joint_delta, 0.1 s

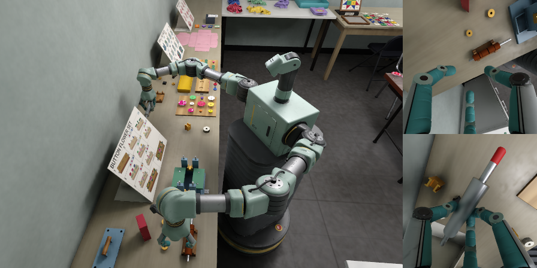R joints 93 70 -97 65 -120 104 -9, 470 -609 112, 0 0 -100, -87 49 0, 16, tips 0 -34 146, 5 5 146, -5 5 146. L joints 107 28 -107 54 -107 111 -131, 636 267 233, 0 -2 -100, -49 -87 2, 62, tips 0 39 146, 34 -19 147, -34 -20 147. Torso joints 338. Base. Camera 713 596 1056, -32 -64 -70, -90 44 0

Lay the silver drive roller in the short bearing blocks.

R502504501503499500499507t500528488i472481473m528481473 L502502501509499500506501t500500501i500500500m500500500 B524542502
